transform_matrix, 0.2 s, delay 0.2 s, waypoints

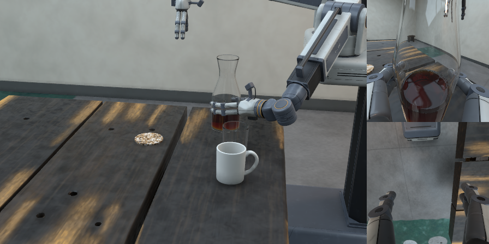R 650 61 1049, 0 0 -100, 0 100 0, 126, tips 0 -75 146, 12 74 147, -12 74 147. L 440 431 887, 80 -59 -14, -59 -80 1, 88, tips 0 50 146, 12 -54 147, -12 -56 147. Camera 313 2033 1466, 15 -91 -38, -99 -17 0
right matrix: -1.000 0.000 -0.002 0.650 0.000 1.000 -0.002 0.061 0.002 -0.002 -1.000 1.049; gripper: 0.126; thumb: 0.000 -0.075 0.146; index: 0.012 0.074 0.147; middle: -0.012 0.074 0.147
left matrix: 0.121 -0.594 0.795 0.440 -0.079 -0.804 -0.589 0.431 0.990 0.008 -0.144 0.887; gripper: 0.088; thumb: 0.000 0.050 0.146; index: 0.012 -0.054 0.147; middle: -0.012 -0.056 0.147

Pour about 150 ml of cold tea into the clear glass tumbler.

right matrix: -1.000 0.000 -0.001 0.650 0.000 1.000 -0.001 0.061 0.001 -0.001 -1.000 1.049
left matrix: 0.121 -0.594 0.795 0.438 -0.078 -0.804 -0.589 0.432 0.990 0.009 -0.144 0.908; gripper: 0.073; thumb: 0.000 0.025 0.143; index: 0.012 -0.034 0.147; middle: -0.012 -0.032 0.147
